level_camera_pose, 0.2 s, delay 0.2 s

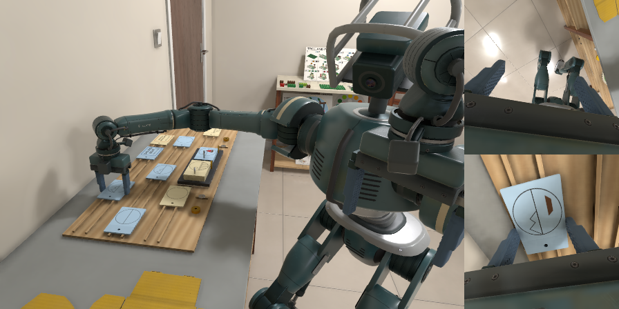R -365 533 833, 0 100 -2, 99 0 -16, 73. L 212 252 314, 0 100 0, -61 0 79, 110. Base. Camera 560, 1 43 90, 100 -2 0
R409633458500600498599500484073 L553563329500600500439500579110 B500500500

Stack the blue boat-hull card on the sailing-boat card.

R409628459500600499599500483063
